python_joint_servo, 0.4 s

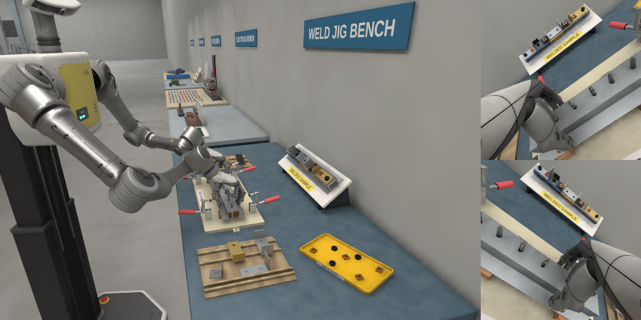R joints 43 20 -75 91 10 -70 75, 604 31 50, 0 -1 -100, 98 19 0, 59, tips 12 13 134, 26 88 136, 6 89 136, -11 44 67. L joints 6 36 -34 111 3 -70 57, 548 291 49, 0 -2 -100, -98 -20 0, 59, tips 12 -13 134, 25 -88 136, 7 -88 135, -11 -45 66. Torso joints 914. Base. Camera 633 -1066 649, 2 93 -36, 100 -3 -3
right.servo_j([0.752, 0.355, -1.311, 1.589, 0.173, -1.221, 1.317])
right.gripper.move(0.059)
right.move_thumb(0.012, 0.013, 0.134)
right.move_index(0.026, 0.088, 0.136)
right.move_middle(0.006, 0.089, 0.136)
right.move_ring(-0.011, 0.044, 0.067)
left.servo_j([0.107, 0.626, -0.590, 1.930, 0.057, -1.228, 0.992])
left.gripper.move(0.059)
left.move_thumb(0.012, -0.013, 0.134)
left.move_index(0.025, -0.088, 0.136)
left.move_middle(0.007, -0.088, 0.135)
left.move_ring(-0.011, -0.045, 0.066)
torso.move(0.914)
base.move(0.000, 0.000, 0.000)

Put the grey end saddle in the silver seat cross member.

right.servo_j([0.764, 0.367, -1.293, 1.640, 0.192, -1.267, 1.306])
right.move_thumb(0.012, 0.014, 0.134)
right.move_ring(-0.011, 0.044, 0.071)
left.servo_j([0.110, 0.632, -0.584, 1.957, 0.068, -1.255, 0.990])
left.gripper.move(0.058)
left.move_thumb(0.012, -0.014, 0.134)
left.move_ring(-0.011, -0.043, 0.070)
